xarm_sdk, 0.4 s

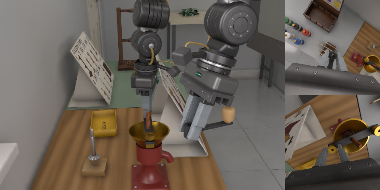R 490 -63 196, 0 0 -100, 34 94 0, 34. L 477 296 317, 35 7 -94, 19 -98 0, 23. Base. Camera 659 834 618, -16 -91 -38, -98 18 -3
right.set_servo_cartesian([489.9, -63.4, 195.6, -180.0, -0.1, 160.1])
right.set_gripper_position(261)
left.set_servo_cartesian([477.3, 296.3, 316.7, 179.9, -20.6, 11.1])
left.set_gripper_position(180)
base.move(0.0, 0.0, 0.0)

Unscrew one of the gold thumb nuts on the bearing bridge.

right.set_servo_cartesian([490.5, -64.4, 195.5, -179.9, -0.1, 103.7])
left.set_servo_cartesian([477.3, 296.1, 316.9, 179.9, -20.5, 11.1])
left.set_gripper_position(0)
